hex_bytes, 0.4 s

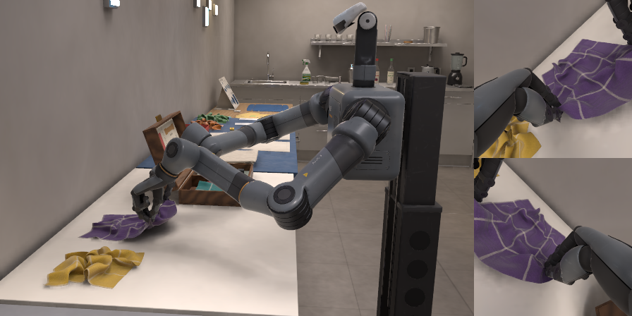R -230 494 1672, -1 100 -1, -100 -1 -9, 0, tips 16 39 124, 24 49 125, 6 48 124, -14 43 56. L -244 494 1479, 0 100 1, 98 0 -21, 0, tips 17 -38 124, 24 -52 125, 6 -48 123, -14 -43 56. Base. Camera 1415, 0 21 98, 100 -1 0

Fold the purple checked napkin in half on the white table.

79574F66C804809937FFF80080080080080080080080080080080080079F8A9665803806769FFF800800800800800800800800800800800800800800800
